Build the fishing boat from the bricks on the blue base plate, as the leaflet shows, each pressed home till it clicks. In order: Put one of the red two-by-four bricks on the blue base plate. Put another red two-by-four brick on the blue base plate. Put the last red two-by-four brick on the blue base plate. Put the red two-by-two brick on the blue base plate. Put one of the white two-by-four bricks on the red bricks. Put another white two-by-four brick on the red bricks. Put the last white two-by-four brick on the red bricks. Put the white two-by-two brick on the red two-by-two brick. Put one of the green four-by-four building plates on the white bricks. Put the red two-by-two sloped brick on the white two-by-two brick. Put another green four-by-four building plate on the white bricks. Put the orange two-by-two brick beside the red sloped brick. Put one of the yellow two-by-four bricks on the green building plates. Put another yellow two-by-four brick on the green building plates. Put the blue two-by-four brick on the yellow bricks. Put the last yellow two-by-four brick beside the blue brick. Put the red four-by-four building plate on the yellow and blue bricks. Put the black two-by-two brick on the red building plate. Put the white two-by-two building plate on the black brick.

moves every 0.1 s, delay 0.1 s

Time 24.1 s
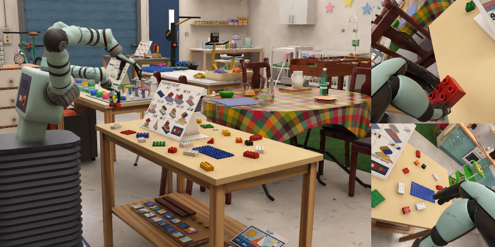C512 R437557752500600500600500509080t513490603i518589604m503590605e375513685 L397607894500600500440500420026t513482605i518443605m503443606e317563912

L481455497500488500500
L479457493500489500500
L479460490500489501500
L484467489500492501500
L489475489500495501500
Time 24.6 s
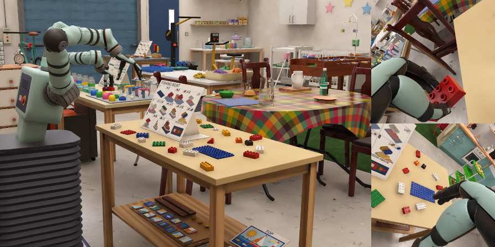C512 R437557752500600500600500509080t513490603i518589604m503590605e375513685 L388584892501600500458500409026t513482605i518443605m503443606e315547910

L494486493
hold
hold
hold
hold
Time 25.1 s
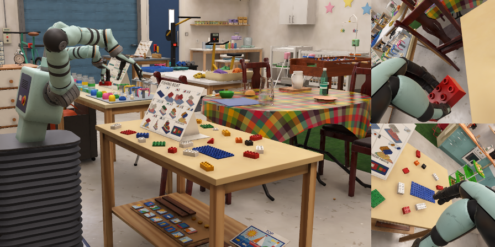C512 R437557752500600500600500509080t513490603i518589604m503590605e375513685 L385577889500600500462500407026t513482605i518443605m503443606e315543908

L499498499 B502497498
B506491495
B510484491
Lt500480494m500507497 B513477487
B517471484
